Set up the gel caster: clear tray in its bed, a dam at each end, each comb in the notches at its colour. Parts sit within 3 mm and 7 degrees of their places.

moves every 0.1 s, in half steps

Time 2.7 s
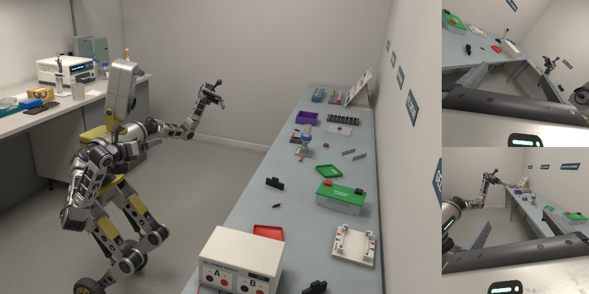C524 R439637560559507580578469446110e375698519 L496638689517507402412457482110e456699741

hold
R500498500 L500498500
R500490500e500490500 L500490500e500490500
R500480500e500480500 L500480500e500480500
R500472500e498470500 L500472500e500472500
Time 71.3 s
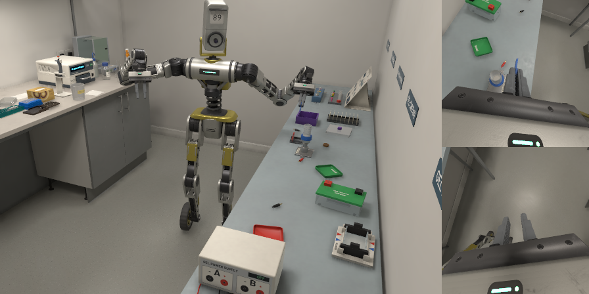C524 R405633680510590457403500476024e369624754 L612644703477567429405500531004e598657786

B561501504
B564501504
B566500504
B568500504
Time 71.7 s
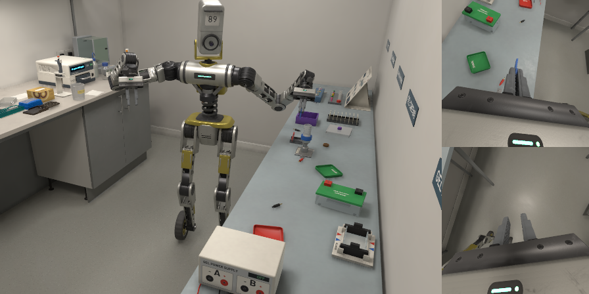C524 R401633651511590457403500475024e363624725 L607644677478567429404500529004e592657760

B570500504
B571500505
B572500505
L500500500 B572501505
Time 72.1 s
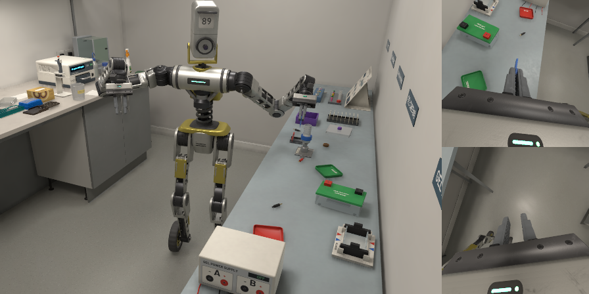C524 R395633619512590458404500474024e357624693 L601644648479567429404500528004e585657731

B572501504
B572500504
B571500505
B570500505
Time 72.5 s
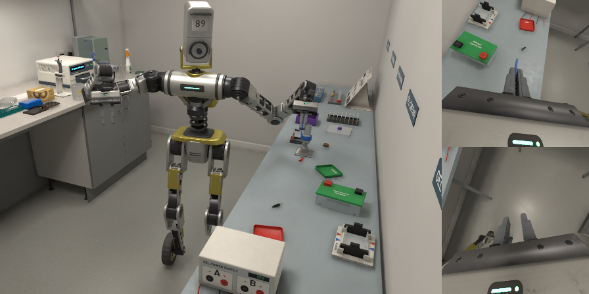C524 R390633587512590458404500472024e351624660 L596644618480567429404500527004e579657701

B568500504
B565500504
B562501504
B559501504
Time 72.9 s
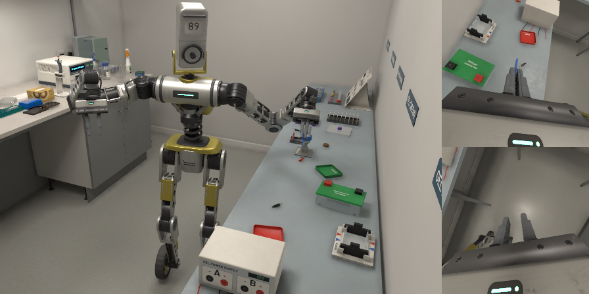C524 R386633557513590458404500471024e346624629 L591644591481567428403500525004e573657674

B556500503
B552500503
B548500503
B543500503
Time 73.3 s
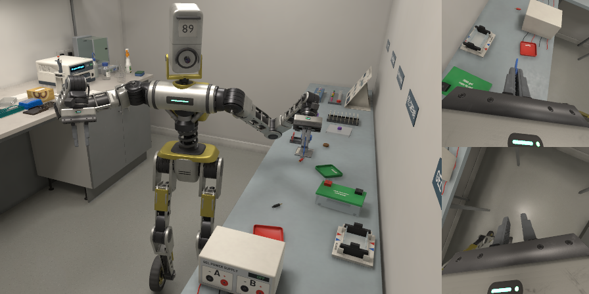C524 R384633533513590458405500470024e343624605 L588644569482567428403500524004e569657652

B538500503
B534500502
B529500502
B523500501
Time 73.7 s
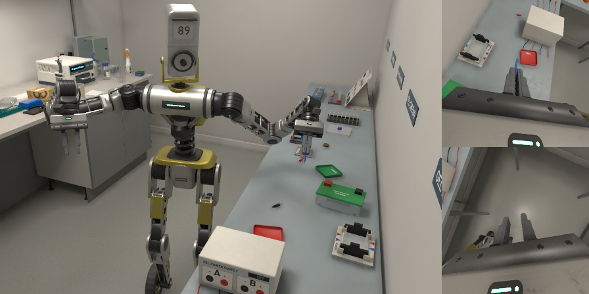C524 R382633517514590458405500469024e340624589 L586644555482567428403500524004e567657637

B517500501
B512500501
B506500501
hold
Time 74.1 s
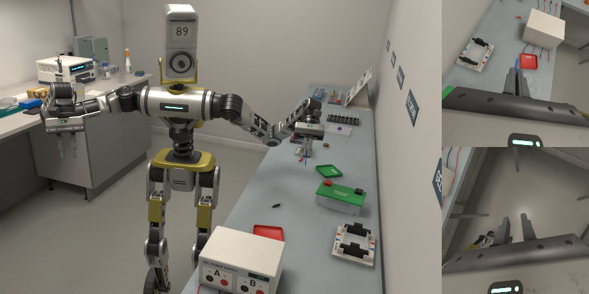C524 R381633511514590458405500469024e340624583 L585644550483567428403500523004e566657632

hold
hold
hold
hold
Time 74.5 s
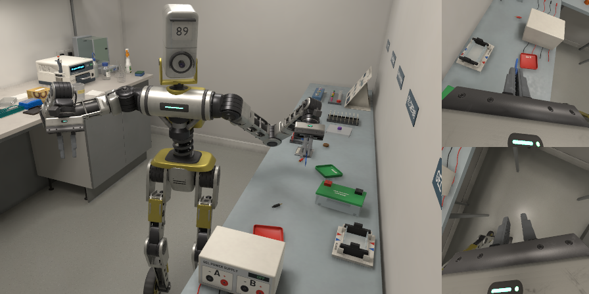C524 R381633511514590458405500469024e340624583 L586644550483567428403500523004e566657632

hold
L510496488500490500500
L521496473500480500500
L531502461502474500500
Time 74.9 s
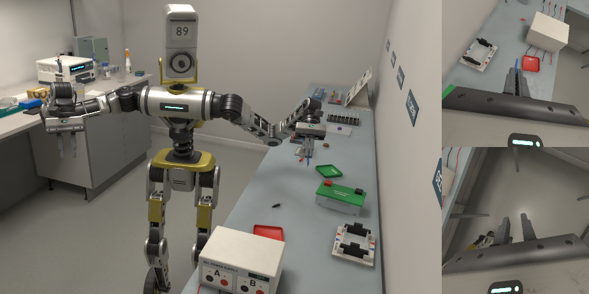C524 R381633511514590458405500469024e340624583 L588643547488567427401500516004e567657631

L537508455502468500500
L539514455502464500500
L539516455502464500500
L539516455500466500500
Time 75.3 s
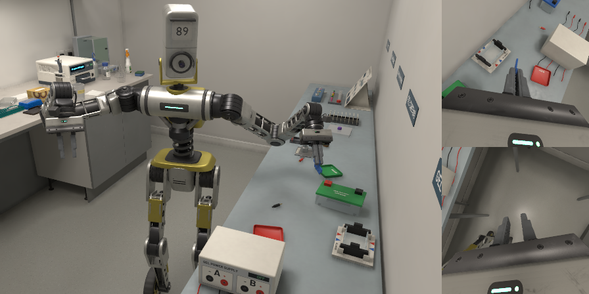C524 R381633511514590458405500469024e340624583 L596646537506569428400499491004e570655628

L539518457500466500500
L539522457502464500500
L539526457502464500500
L539528457502466500500
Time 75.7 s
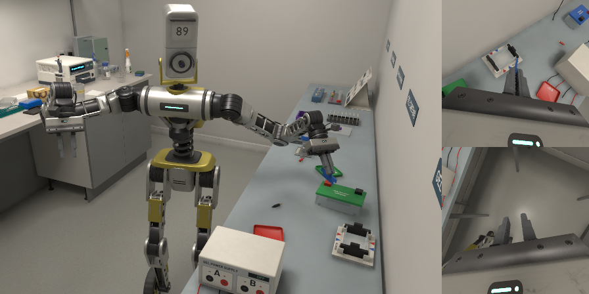C524 R381633511514590458405500469024e340624583 L605651528525569433406499465004e574653622

L539530457502466500500
L537534457500464500500
L537536457500464500500
L537538459502466500500
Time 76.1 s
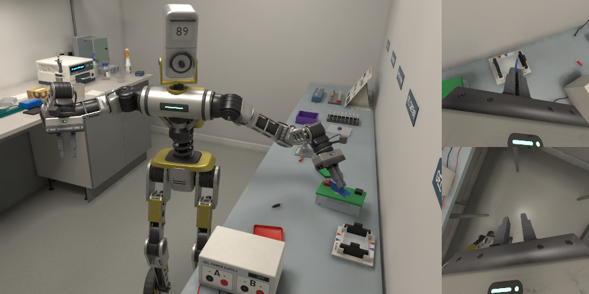C524 R381633511514590458405500469024e340624583 L612657519540570441417500444004e578650614

L537542459502466502500
L535546459500466502500
L535546459500466502500
L535546459500466502500
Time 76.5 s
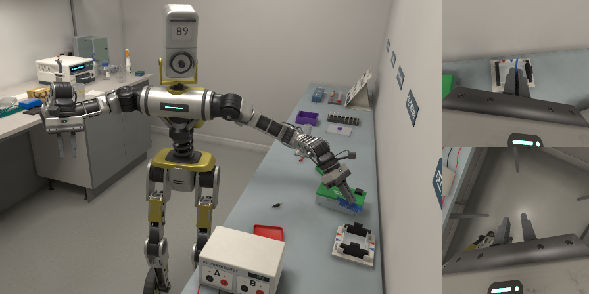C524 R381633511514590458405500469024e340624583 L622668509554571456437500422004e582646602

L533550461502466502500
L527558465502470502500e512462440
L523564471500476500500e507468446
L514562484500486500500e501484462
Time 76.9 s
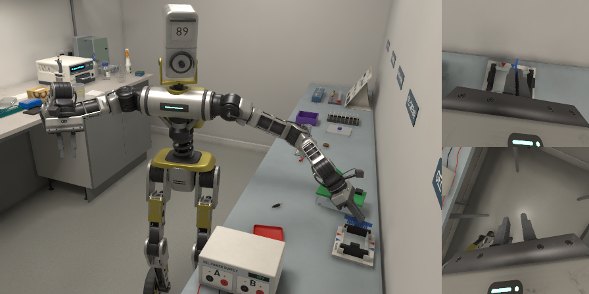C524 R381633511514590458405500469024e340624583 L628681501563572470457501410004e585639589

L506554494500494502500e496504484
L500532500
L498512500
hold
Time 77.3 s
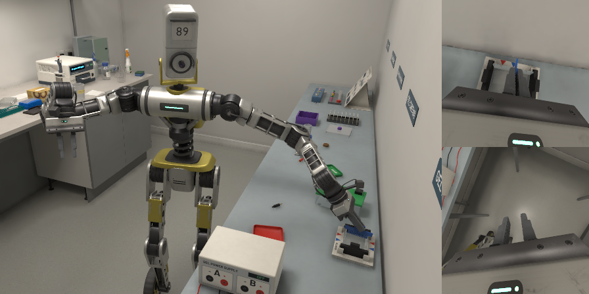C524 R381633511514590458405500469024e340625583 L629688500563572472459500409004e584640587

L498500500
hold
L498504502
L498508502498500500500
L500512502
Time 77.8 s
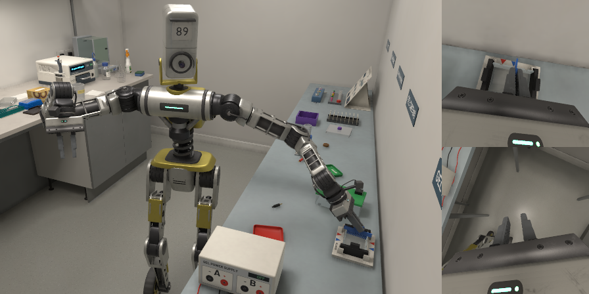C524 R381633511514590458405500469024e340625583 L629689500563572471459500409004e584640587

L500512502500500498500
L498512502
L498510500
L500510500
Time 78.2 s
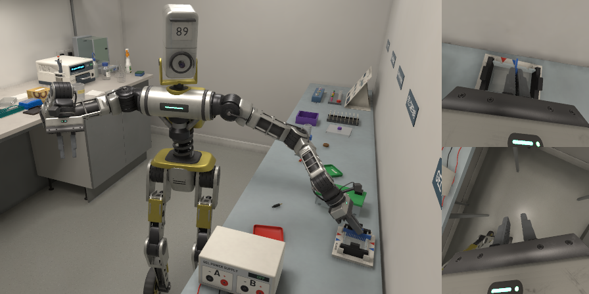C524 R381633511514590458405500469024e340625583 L629691501564571471459500409004e583641587

L502510500
L502506498
L502504498498500498500
L500504500498500496500e502494502
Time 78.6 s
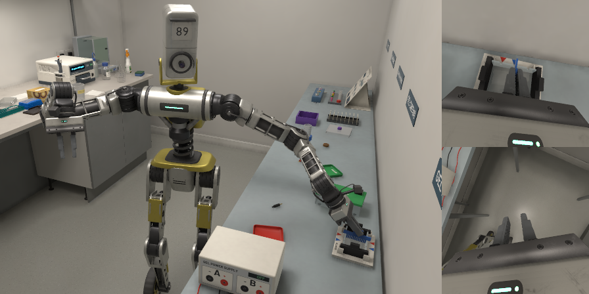C524 R381633511514590458405500469024e340625583 L629693500564571471459500409004e583642587

L498508502498500494500e504490502
L498508502496500494500e502496506
L496510502498500494500e502498502
L498510500
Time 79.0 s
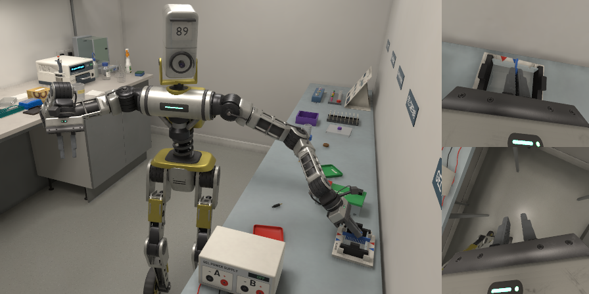C524 R381633511514590458405500469024e340625583 L628695501567567470459500409004e583641587

L500510498
L500510500
hold
hold
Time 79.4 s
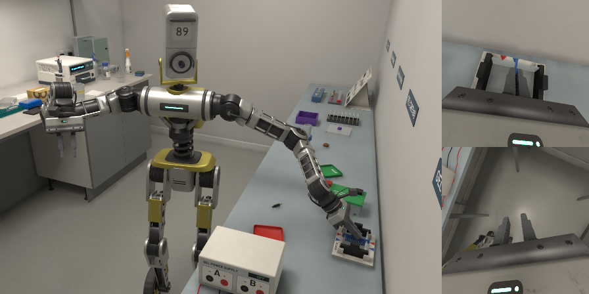C524 R381633511514590458405500469024e340625583 L629696501568567470459500409004e583642587

L500502500500500500510
L500502500500500500509
hold
hold
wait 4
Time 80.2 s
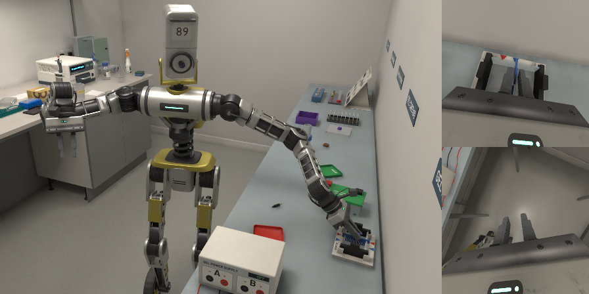C524 R381633511514590458405500469024e340625583 L628696501568567470459500409013e583642587

L500500502
hold
L500500502
hold
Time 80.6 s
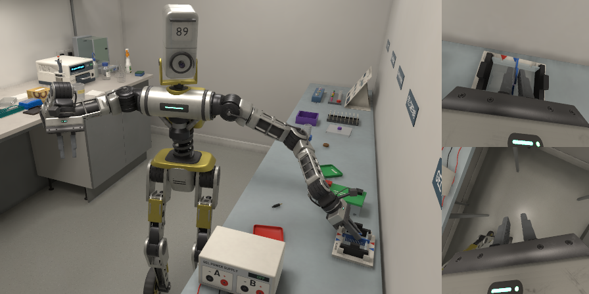C524 R381633511514590458405500469024e340625583 L629696501568567470459500409013e583642587

hold
L500494500
L500468500e514460502
L500438502e524428501
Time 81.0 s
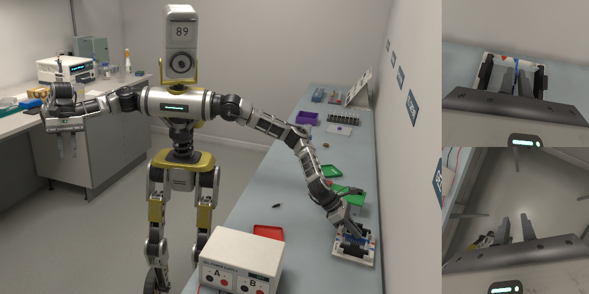C524 R381633511514590458405500469024e340625583 L629693501568567470459500409013e585638588

L494418506e522426509
L486410508e513462522
L482404512e503502530
L482402518e499518530
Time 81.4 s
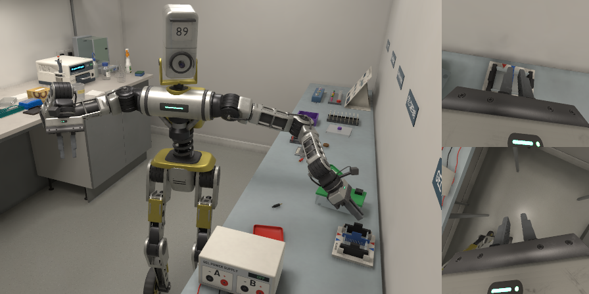C524 R381633511514590458405500469024e340625583 L626677502567567469459500409013e588630592

L484412518e499512520
L486432514e498508510
L492460508e500502504
hold
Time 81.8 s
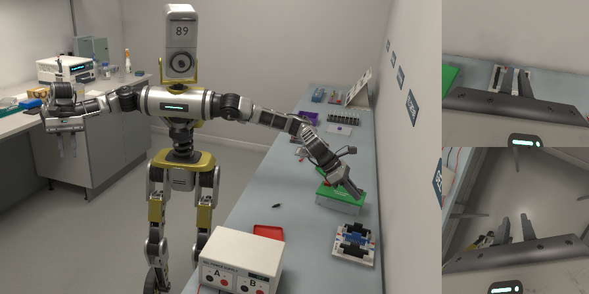C524 R381633511514590458405500469024e340624583 L623659506567567469459500409013e587632594

hold
hold
hold
B497500500
B493500500
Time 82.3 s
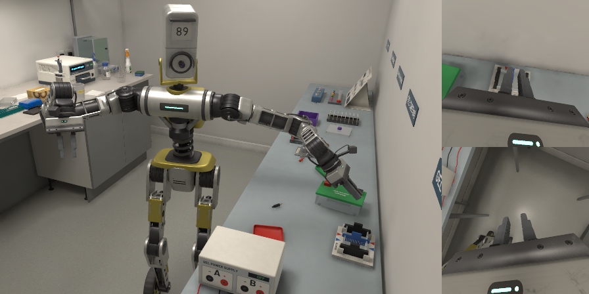C524 R381633512514590458405500469024e340625583 L623659506568567470459500409013e587632595

L500498502 B487500500
B481500500
B475500500
B469500500
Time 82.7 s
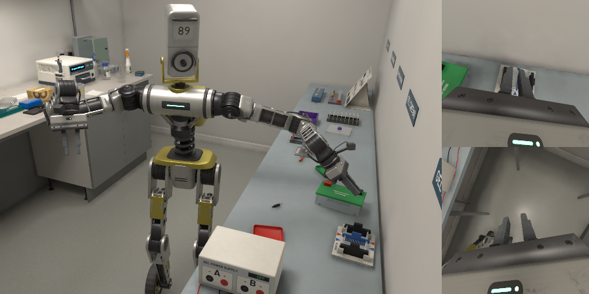C524 R383633519514590458405500469024e341625591 L624659514568567470459500409013e589631603

B464500500
B459500500
B455500501
B450500501
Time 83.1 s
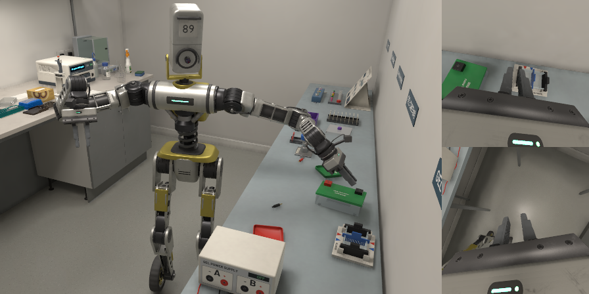C524 R385633537514590458405500469024e344625609 L627659532568567470459500409013e592631620

B446500500
B442500500
B439500500
B436500500
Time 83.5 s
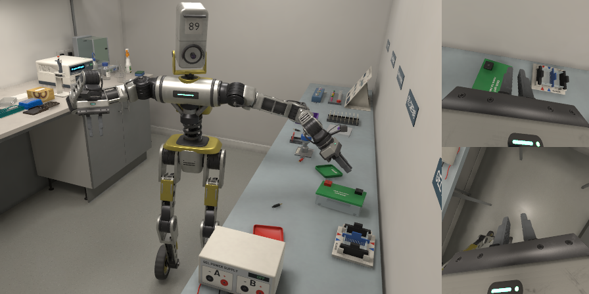C524 R389633559514590458405500469024e348625634 L630659554568567470459500409013e595632645

B433500501
B431500501
B430500500
B429500500
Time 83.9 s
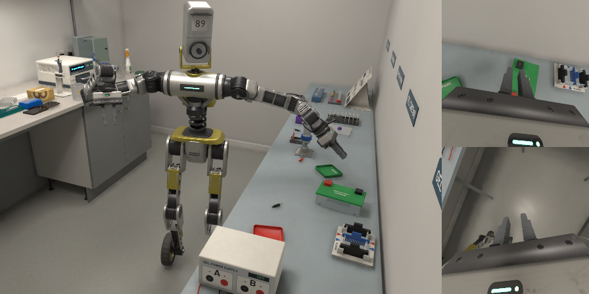C524 R394633588514590458405500469024e353625664 L635659584568567470459500409013e600632676

B428500501
B427500501
B428500500
B429500500
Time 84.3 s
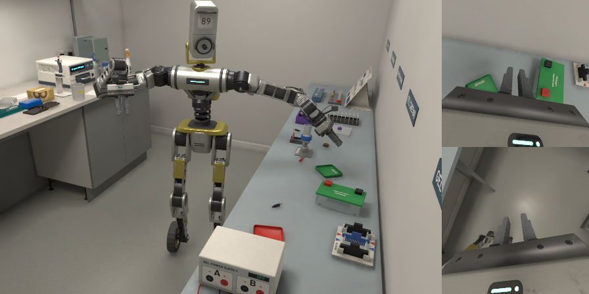C524 R400633624514590458405500469024e358625695 L641659620568567470459500409013e605632708

B430500500
B432500500
B434500501
B437500501
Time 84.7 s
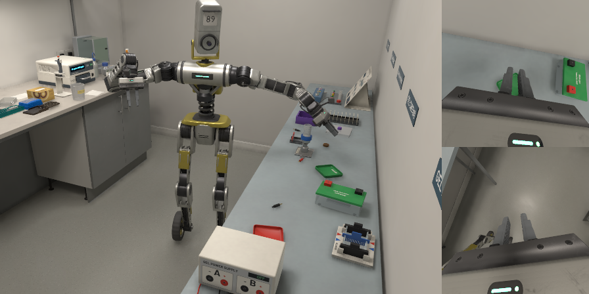C524 R404633654514590458405500469024e362625725 L646659650568567470459500409013e610632738

B440500500
B444500500
B447500500
B452500500
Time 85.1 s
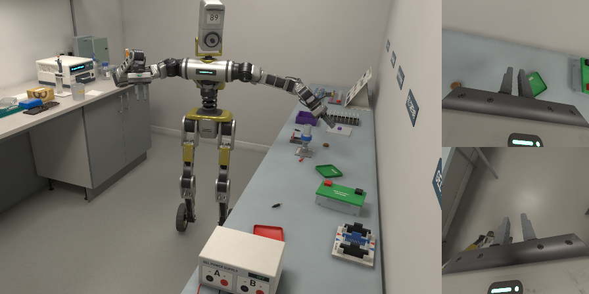C524 R408633679514590458405500468024e366625750 L650659675568567470460500409013e614632763

B456500500
B461500501
B466500501
B472500500
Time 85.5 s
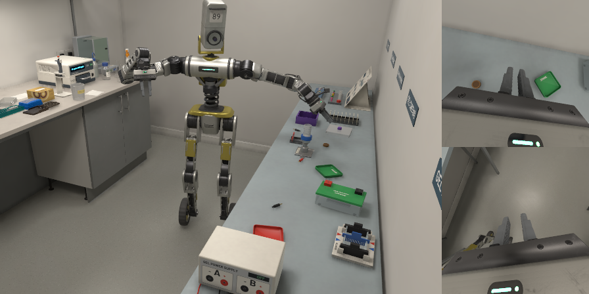C524 R411633696514590458405500468024e369625767 L653659693568567470460500408013e616632781

B478500500
B483500500
B489500500
B495500500
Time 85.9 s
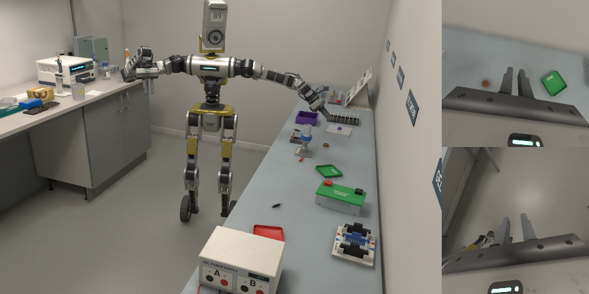C524 R412633704514590458405500468024e370625775 L654659701568567470460500409013e618632789

hold
hold
hold
hold
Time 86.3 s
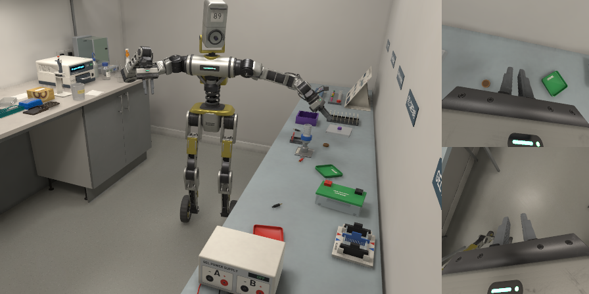C524 R412633704514590458405500468024e370625775 L654659701568567470460500408013e618632789

L492496510500510500503
L485492520500520500505
L479496531500528500500
L477502535500532500500
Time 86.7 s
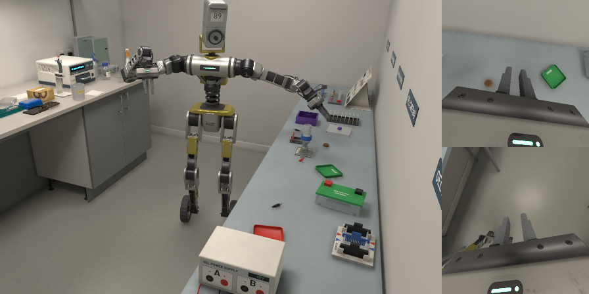C524 R412633704514590458405500468024e370625775 L651658705563567461448500415018e616639796

L475506537500534500500
L473508537500534500500
L473510537500534500500
L473512537500536500503
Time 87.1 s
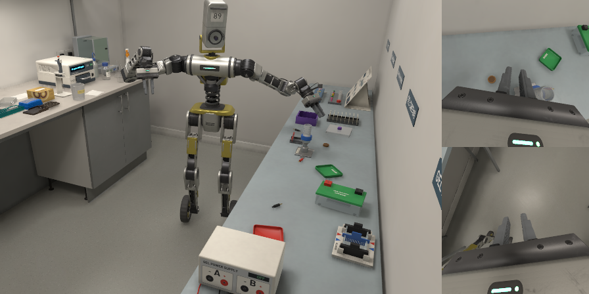C524 R412633704514590458405500468024e370625775 L645659713551567446427500431018e609648810

L473512537500536500500
L473514537500534500500
L473518539500534500500
L471522539500536500500
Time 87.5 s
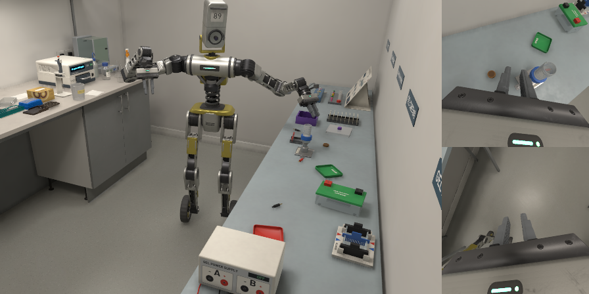C524 R412633704514590458405500468024e370625775 L639662722535567434412500453021e602652823

L471524539500536500500e463512545
L471526539500534500504e461520537
L471528541500534500500e459524529
L471530541500536500500e458532519
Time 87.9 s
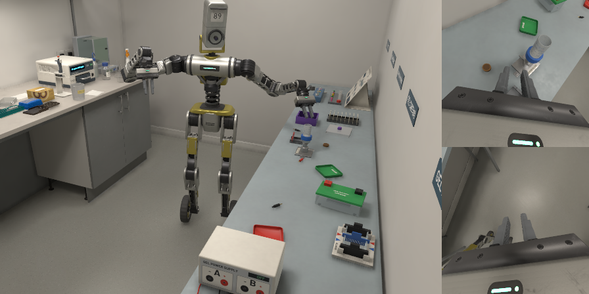C524 R412633704514590458405500468024e370625776 L632668730516567428403500478025e593656832

L471532539500536500500e462524517
L471536541500536500503
L471538543500536500500
L471540543502536500500
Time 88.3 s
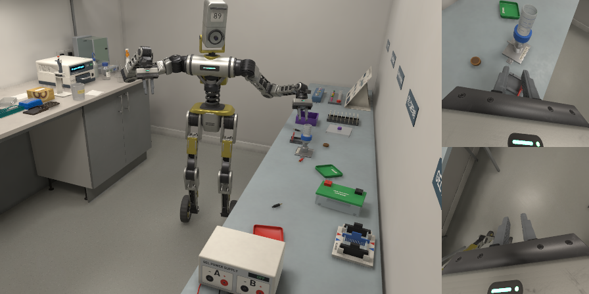C524 R412633704514590458405500468024e370624775 L626676740496566425400500505028e586659836

L471540543502536500500
L471540541500534500503
L477540535500526500500
L483534524500520498500
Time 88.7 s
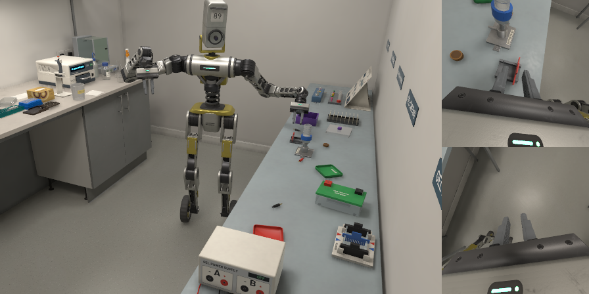C524 R412633704514590458405500468024e370625776 L620684748479567429404500529031e582659839

L490520512
L498508504
hold
hold
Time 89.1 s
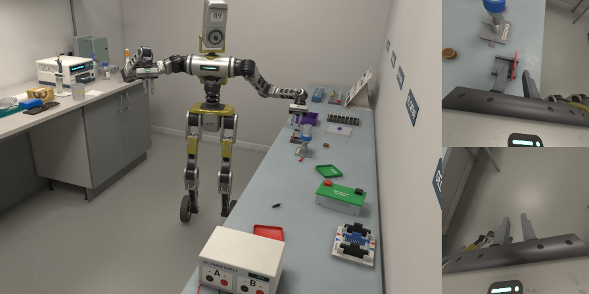C524 R412633704514590458405500468024e370625776 L619687750476567430406500533031e581659839

hold
hold
L500498498
hold
L500500498
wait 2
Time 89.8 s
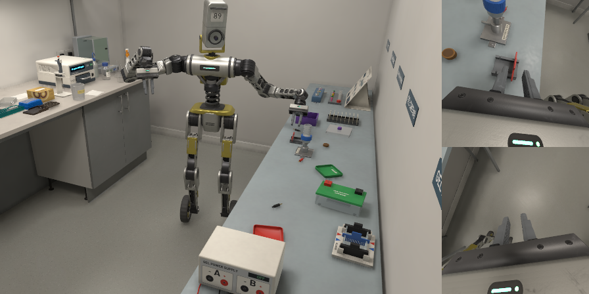C524 R412633704514590458405500468024e370625776 L619687750476567430406500533031e582659839

hold
L494520482
L489538462
L487542456
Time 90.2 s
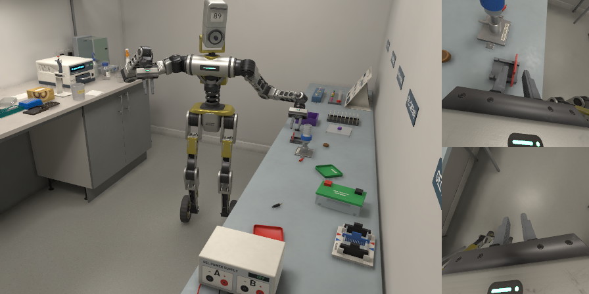C524 R412633704514590458405500468024e370625776 L617692744476567430406500533031e582661837

L487538462
L489532468
L491524474
L496512486
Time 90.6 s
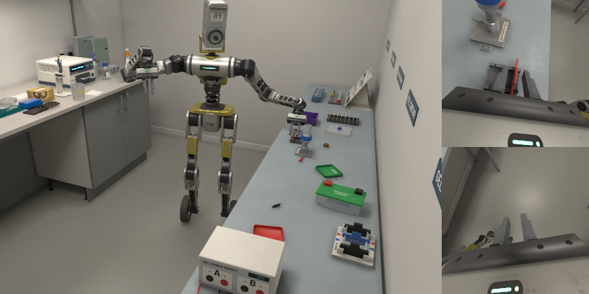C524 R412633704514590458405500468024e370624776 L615699738476567430406500533031e582665833

hold
hold
L500500502500500500470
hold
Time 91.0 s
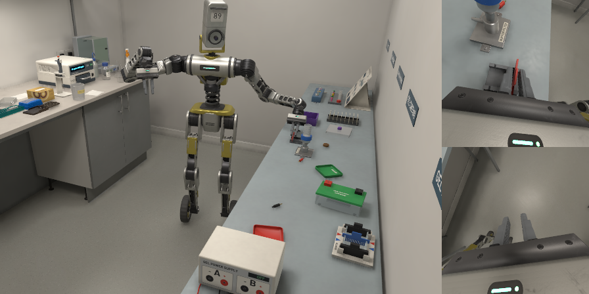C524 R412633704514590458405500468024e370625776 L615699738476567430406500533004e583665832

hold
hold
hold
hold
L500472500
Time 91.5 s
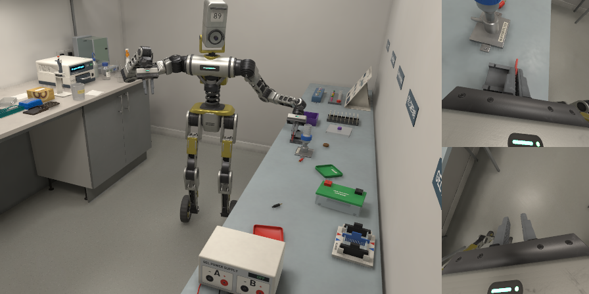C524 R412633704514590458405500468024e370625776 L615698738476567430406500533004e582665832

L500442500
L498420500e518482506
L496410502
L492404504
